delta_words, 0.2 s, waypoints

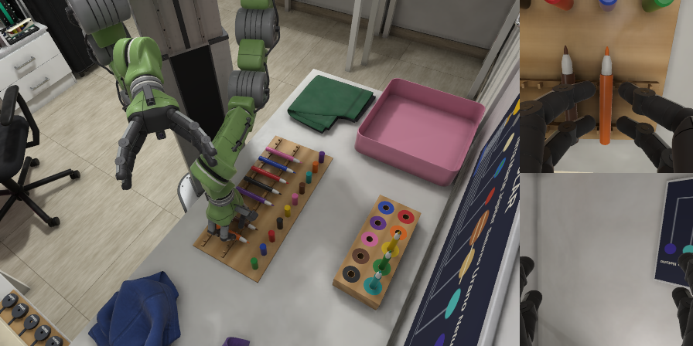R -187 449 362, 33 21 -92, 93 10 35, 126, tips 18 -74 147, 18 74 147, -18 74 147, -18 -74 147. L -136 810 437, 0 100 0, -52 0 -85, 20, tips 18 18 146, 18 -18 146, -18 -18 146, -18 18 146. Base. Camera 1634, -6 80 60, 100 7 0

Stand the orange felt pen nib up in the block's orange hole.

R right 0r500500500 L down 4 open 1t500500500i500500500m500500500r500500500 B500500500
